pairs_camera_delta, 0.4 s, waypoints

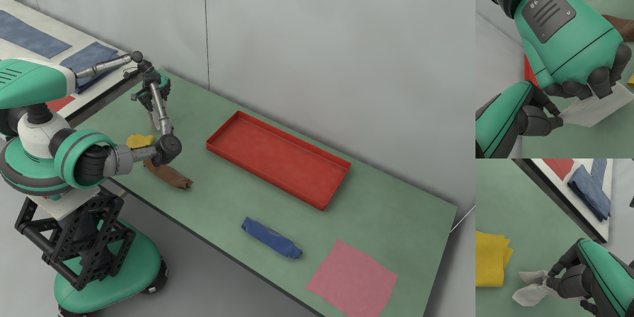R -415 -233 1690, 17 64 75, -78 -37 50, 0, tips 14 38 125, 17 52 126, 6 45 63, -10 43 56, -22 42 51. L -356 -294 1745, 16 64 75, -79 -37 48, 0, tips 15 -41 125, 16 -55 126, 6 -45 63, -10 -43 56, -22 -42 51. Base. Camera 1274, 3 -65 -76

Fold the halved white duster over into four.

R: position x=-28 y=+2 z=+32 rotation rx=-2.5 ry=+3.1 rz=-2.8 thumb thumb_x=+7 thumb_y=+39 thumb_z=-22 index index_x=+9 index_y=-39 index_z=-25 middle middle_x=+0 middle_y=+0 middle_z=+1 ring ring_x=+0 ring_y=+0 ring_z=+0 little little_x=+0 little_y=+0 little_z=+0 | L: position x=-28 y=+2 z=+31 rotation rx=-3.0 ry=+3.2 rz=-2.8 thumb thumb_x=+5 thumb_y=-41 thumb_z=-24 index index_x=+9 index_y=+39 index_z=-24 middle middle_x=+0 middle_y=+0 middle_z=+1 ring ring_x=+0 ring_y=+0 ring_z=+0 little little_x=+1 little_y=+0 little_z=+0 | base forward=+0 left=+0 turn_left=+0.0
